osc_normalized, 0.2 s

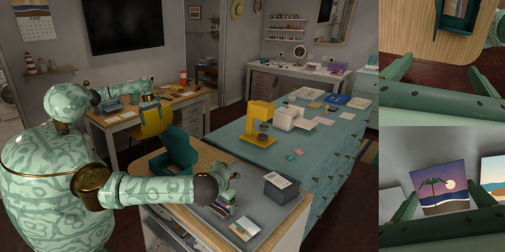R 534 -343 46, 15 0 -99, 1 -100 0, 94. L 589 248 262, 1 -18 -98, -100 2 -1, 110. Base. Camera -107 -844 844, 60 67 -44, 73 -68 -3

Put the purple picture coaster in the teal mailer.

[-0.001, 0.082, 0.239, 0.000, 0.000, 0.000, -0.61, 0.000, 0.000, 0.000, 0.000, 0.000, 0.000, -1.00, 0.000, 0.000, 0.000]
